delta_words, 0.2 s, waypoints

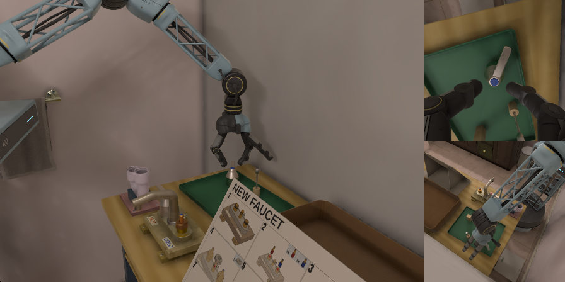R 67 555 1242, -1 100 0, 97 1 23, 37, tips 0 -31 175, 30 125 157, 0 29 178, -30 125 156. Camera 1453, 0 36 93, 100 1 0

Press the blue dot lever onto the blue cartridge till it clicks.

R near 1 tipaway 0 open 1t500500500i500499500m500500500r500499500
